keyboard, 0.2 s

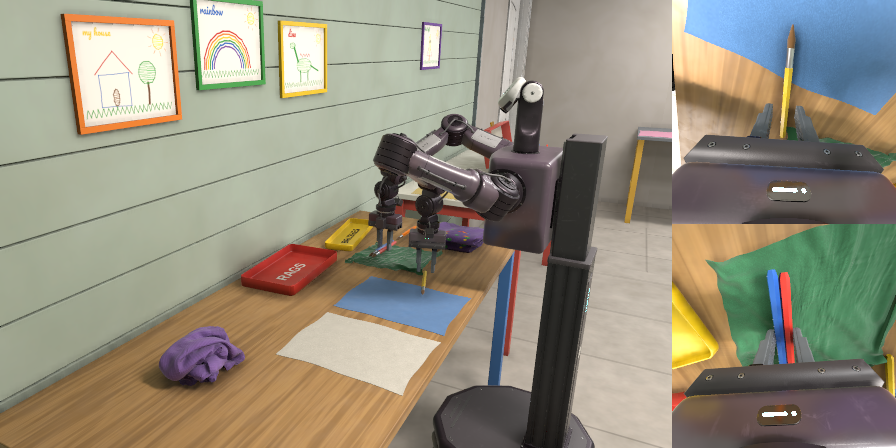R 174 669 1823, 0 100 0, 85 0 -53, 25. L 284 654 1585, 0 100 0, -98 0 21, 32. Base. Camera 1486, 0 31 95, 100 0 0

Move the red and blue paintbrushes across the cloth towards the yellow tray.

R> f6 x3
